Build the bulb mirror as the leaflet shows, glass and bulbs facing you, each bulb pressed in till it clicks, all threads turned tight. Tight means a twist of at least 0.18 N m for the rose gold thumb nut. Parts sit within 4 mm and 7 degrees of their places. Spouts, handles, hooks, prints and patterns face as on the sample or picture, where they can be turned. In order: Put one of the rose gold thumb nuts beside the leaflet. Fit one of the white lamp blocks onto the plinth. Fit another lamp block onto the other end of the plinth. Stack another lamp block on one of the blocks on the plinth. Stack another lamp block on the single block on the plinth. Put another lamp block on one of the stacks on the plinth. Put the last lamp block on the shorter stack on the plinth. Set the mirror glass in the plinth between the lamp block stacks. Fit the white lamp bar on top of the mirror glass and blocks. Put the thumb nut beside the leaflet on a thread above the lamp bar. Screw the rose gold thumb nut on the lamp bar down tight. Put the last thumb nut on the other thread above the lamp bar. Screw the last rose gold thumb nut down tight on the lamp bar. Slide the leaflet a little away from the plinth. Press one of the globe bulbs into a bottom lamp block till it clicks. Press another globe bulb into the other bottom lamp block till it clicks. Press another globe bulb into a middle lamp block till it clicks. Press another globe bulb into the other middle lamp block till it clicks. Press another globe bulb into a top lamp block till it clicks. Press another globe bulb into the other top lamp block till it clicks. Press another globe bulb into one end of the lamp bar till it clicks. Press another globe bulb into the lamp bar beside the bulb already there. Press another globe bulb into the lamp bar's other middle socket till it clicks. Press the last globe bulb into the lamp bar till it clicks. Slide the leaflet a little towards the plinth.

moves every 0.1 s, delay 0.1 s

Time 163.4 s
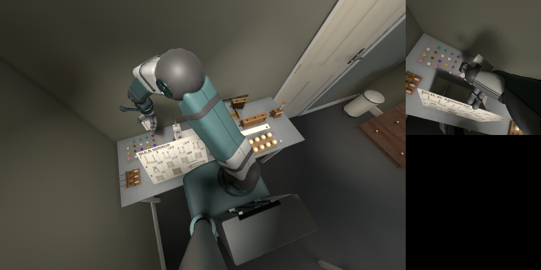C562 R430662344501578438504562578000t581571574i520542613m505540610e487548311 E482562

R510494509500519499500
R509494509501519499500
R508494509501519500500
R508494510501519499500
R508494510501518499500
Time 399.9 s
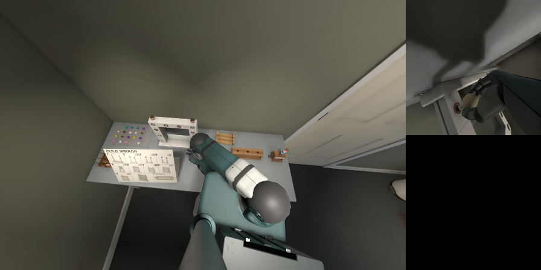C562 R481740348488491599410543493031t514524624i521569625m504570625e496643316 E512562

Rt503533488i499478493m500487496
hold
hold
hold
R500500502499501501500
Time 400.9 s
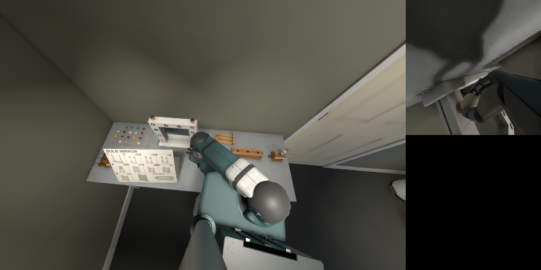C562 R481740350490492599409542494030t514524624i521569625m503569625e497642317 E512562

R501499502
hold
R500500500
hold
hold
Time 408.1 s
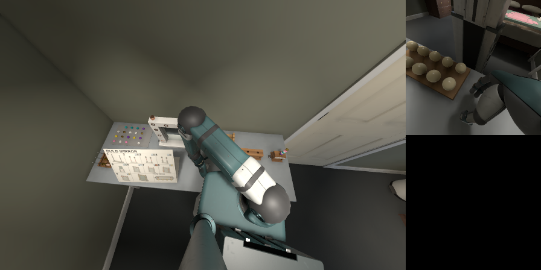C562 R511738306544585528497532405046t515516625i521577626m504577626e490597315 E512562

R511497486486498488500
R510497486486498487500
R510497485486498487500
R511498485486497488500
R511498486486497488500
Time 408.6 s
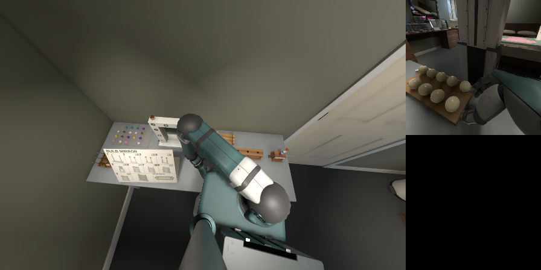C562 R517736298563577509506507400046t515516625i521577626m504577626e487607315 E512562

R511498486486498488500
R511498486486498487500
R511498486486498487500
R510498486487497488500
R510499486488497489500
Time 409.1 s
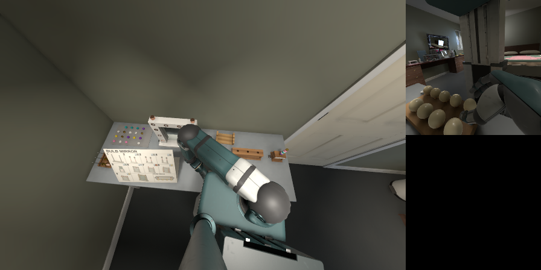C562 R524734290579561493508479403045t515516625i521577626m504577626e486623313 E512562

R509499488489498490500
R508499490491498492500
R506499493494499494500
R504500496497499496500
hold
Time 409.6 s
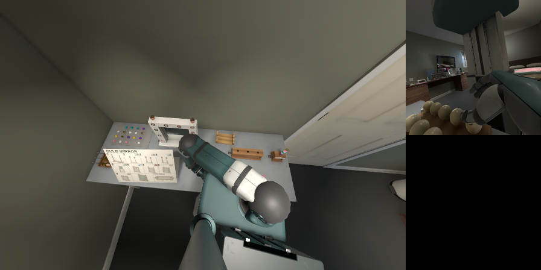C562 R528732284588546487507460409045t515516625i521577626m504577626e486635309 E512562

R500500500
R500500500500500500500
hold
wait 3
R500503500
R500507500
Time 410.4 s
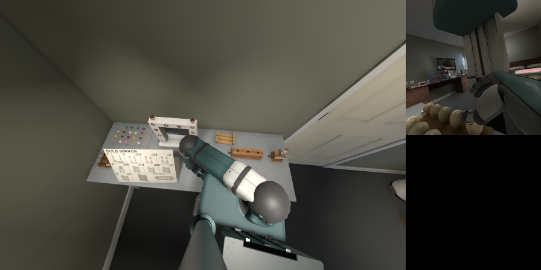C562 R529733283589544487507459409045t515516625i521577626m504577626e486636309 E512562

R500508500
hold
hold
hold
hold
Re499499501
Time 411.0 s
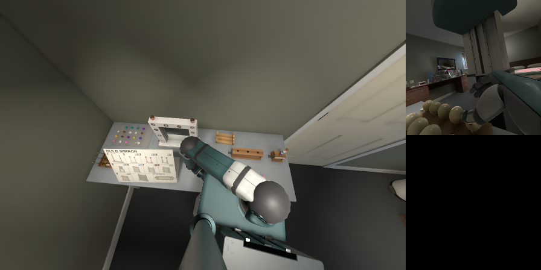C562 R529735283589544487507459409045t515516625i521577626m504577626e486638308 E512562

Re498499502
R501499500e498499503
Re497499503
R500499500e498499502
Re497500502
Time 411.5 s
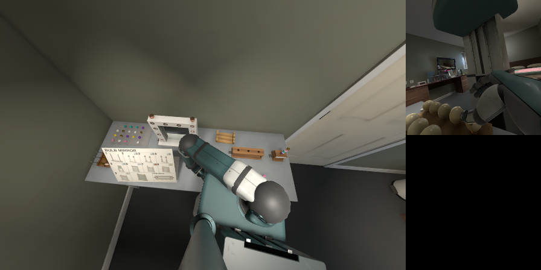C562 R529731283589544487507459409045t515516625i521577626m504577626e485634309 E512562

Re497500503
Re498500503
Re498500502
R500500500e498501502
Re498501502
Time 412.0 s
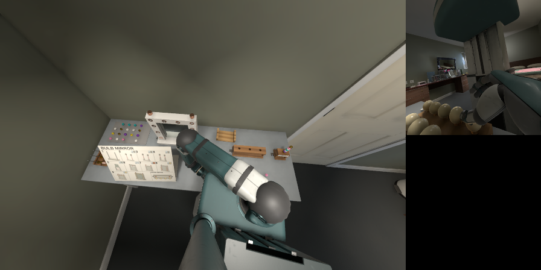C562 R529722283589544487507459409045t515516625i521577626m504577626e484625310 E512562

Re498501502
R500500500e499501501
hold
hold
hold
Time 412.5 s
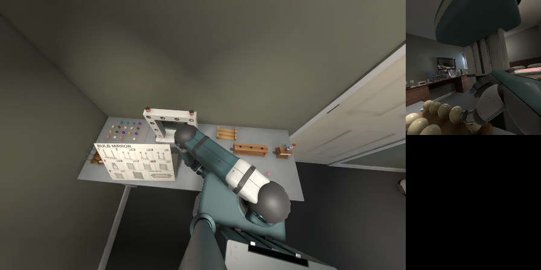C562 R529715283589544487507459409045t515516625i521577626m504577626e483618311 E512562

hold
R500504500
R500507500
R501513500499500501500
R500517500
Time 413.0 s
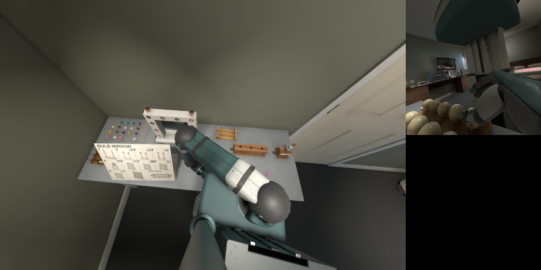C562 R529717283589544487507459409045t515516625i521577626m504577626e484620311 E512562

R500517500
R500515499
R501511499
R500508500
R500504500
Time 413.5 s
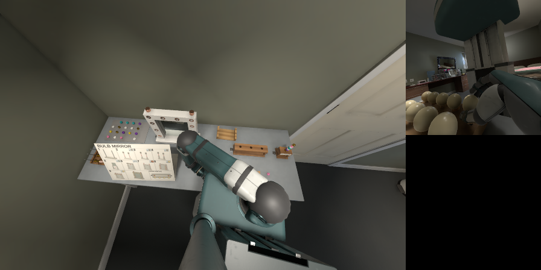C562 R529725283589544486507458409045t515516625i521577626m504577626e484628310 E512562

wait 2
R500500500
Rt500505500i500494500m500494500
hold
Rt500505500i500494500m500494500
Rt500504500i500493500m500494500
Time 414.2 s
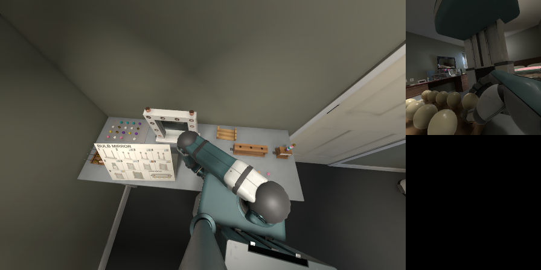C562 R529726283588545486507458409038t515520625i521573626m504573626e484629310 E512562

Rt500504500i500493500m500494500
Rt500499500i500498500m500497500
Rt500507498i500494498m500498498
Rt501515497i499490497m501496498
Rt501520495i499487496m501494498
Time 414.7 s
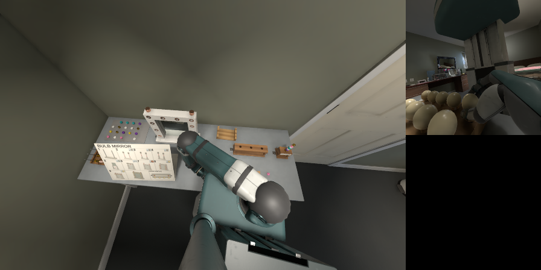C562 R529726283589545486507458409033t515521625i521569626m504568626e484629310 E512562

hold
Rt501519495i499487496m500493498
hold
hold
hold
R500497500
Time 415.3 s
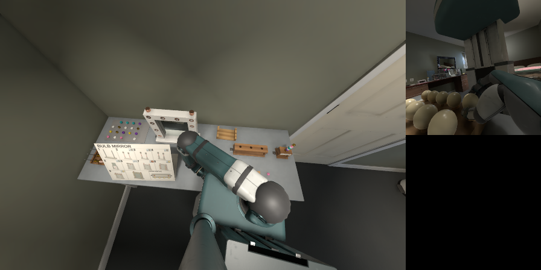C562 R529726283588545486507458409030t515523624i521568625m504568625e484629310 E512562

R500493500
R500487500
R500482500
R500479500
R500479500500500499500
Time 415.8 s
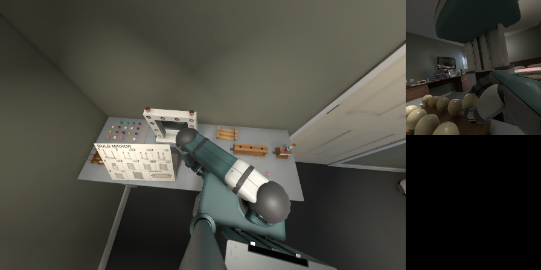C562 R529720283588545487507458409030t515523624i521568625m504568625e484623310 E512562

R500483500
R500489500
R500495500
hold
hold
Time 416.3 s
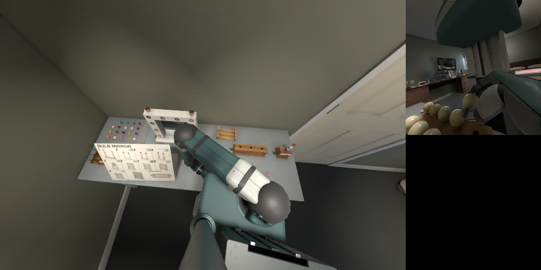C562 R529713283589544487507458409030t515523624i521568625m504568625e483616311 E512562

R498500502501500501500
R495500506503501501500
R490501512507502502500
R486501517510503503500
R481501523513504505500
R478501527516505506500
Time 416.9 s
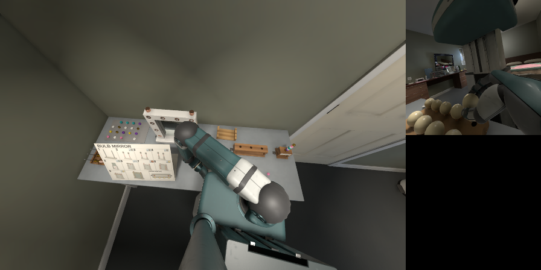C562 R524714288587548489506467406030t515523624i521568625m504568625e484613312 E512562

R475502529518505506500
R474502530518505506500
R473502530517505506500
R473502530517506506500
R472502530517506506500
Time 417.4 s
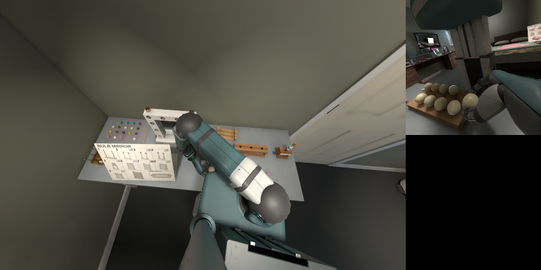C562 R511715304580559497498498400030t515523624i521568625m504568625e487603314 E512562

R472502529517506507500
R469502529518505507500
R467502528517505507500
R464503526517505508500
R462504524517505509500
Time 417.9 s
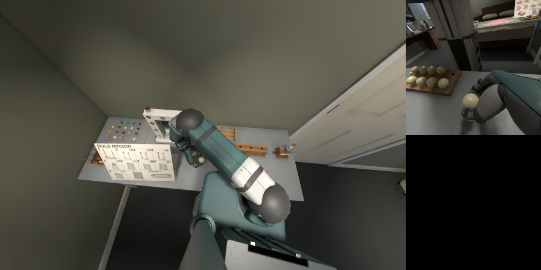C562 R494717320573567510486529405030t515523624i521568625m504568625e488598314 E512562

R460504523517505509500
R459504523516505509500
R459504522515505510500
R459504521514506510500
R458504521514506511500
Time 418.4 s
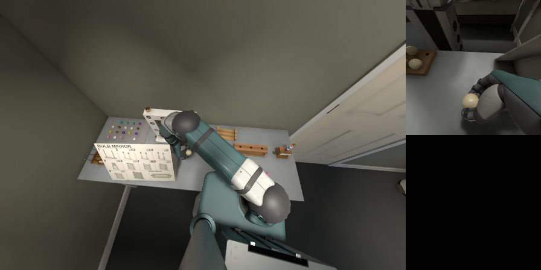C562 R472719333563574524470552420030t515523624i521568625m504568625e485597310 E512562

R458504520513506511500
R458503520512507511500
R458502519512507511500
R458501517511507512500
R457500515511508512500
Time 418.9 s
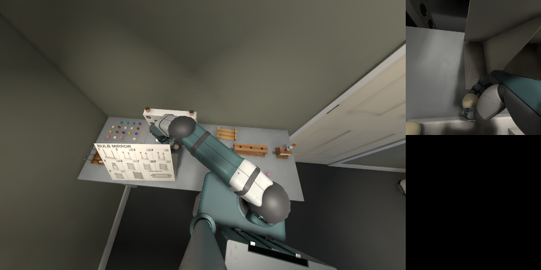C562 R446721345551578535448561440030t515523624i521568625m504568625e481601307 E512562

R457498513510508512500
R459497511509507512500
R464497509508507511500
R469497507506506510500
R479498504504504507500
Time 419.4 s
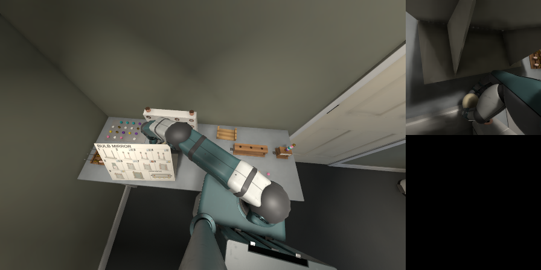C562 R426720352541582541430557457030t515523624i521568625m504568625e479605305 E512562

R487498502502502504500
R494499501501501502500
hold
hold
hold
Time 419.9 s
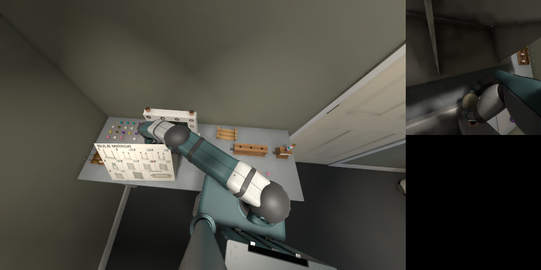C562 R419719353537583542424553463030t515523624i521568625m504568625e478607304 E512562

Rt503522494i500485496m500492497
Rt504531490i499480494m500489496
Rt504532489i499479493
Rt503533489i499479493m501488496
hold
hold
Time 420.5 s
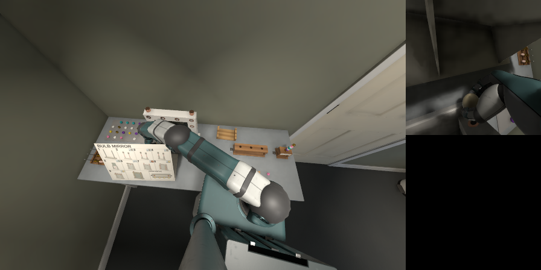C562 R419719353537583542424553463029t516523624i522567625m503568625e478607304 E512562

hold
R501500503
R501500505501501501500
R501500506
R501499506
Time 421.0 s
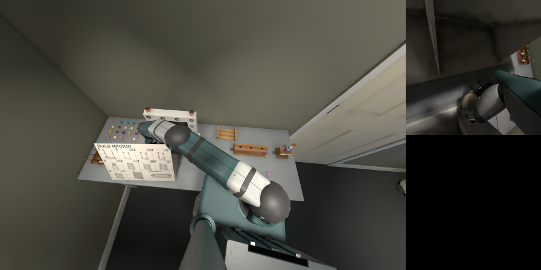C562 R419719354537583543424553463029t516523624i523567625m504568625e478608304 E512562

R501500505
R500500503500501500500
R500500502
hold
hold
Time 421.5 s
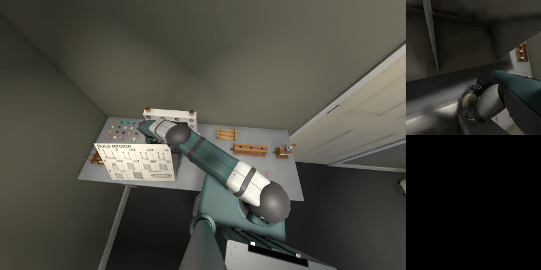C562 R419719356537583542423553464029t516523624i523567625m504568625e479609305 E512562

hold
R500499502
R500499505
R501500507500501500500
R501500508
R502500507500501500500
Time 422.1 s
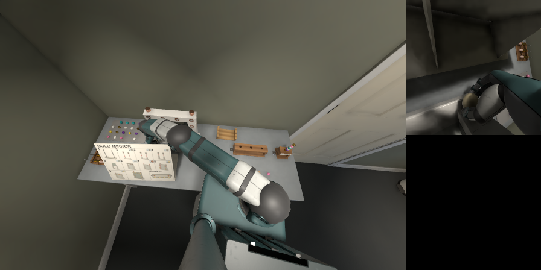C562 R419719358537583542423553465029t516523624i523567625m504568625e479610306 E512562

R501500507500501500500
R502500506500501500500i497477492
hold
R501500505
hold
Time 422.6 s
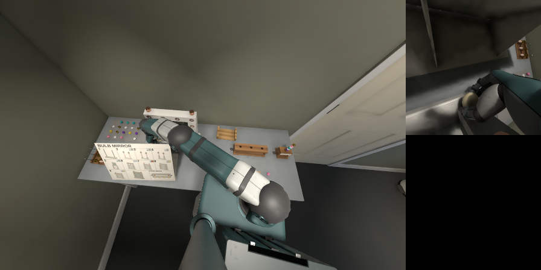C562 R420719360538583541423553465029t517525624i522569626m504568625e480612307 E512562

hold
R501500503
R501500501
R501500499
R501500497
R500500497500499500500
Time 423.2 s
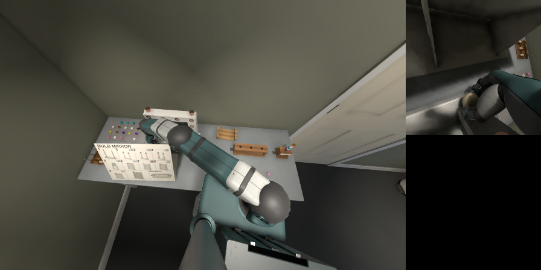C562 R420719359538583541423553465029t516525624i522569626m503568626e480611306 E512562

hold
hold
Rt502524493i499482495m501490497
R500500500t501508498i500494499m500497499
Rt500499500i500501500m500501500
R501500501t500497500i500503500m500503500
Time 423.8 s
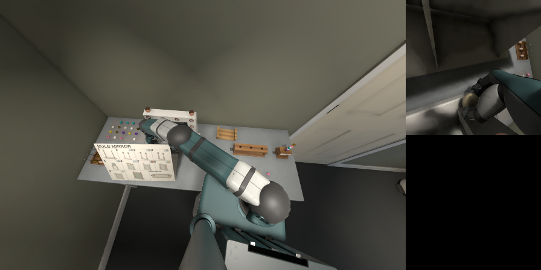C562 R419719359538583542423553465030t516523624i522569626m503568626e479611306 E512562

Rt500496500i500505500m500505500
Rt500493499i499509499m501509499
R500499501t500494500i499507499
Rt500497500i500503500m501504500
R501500501
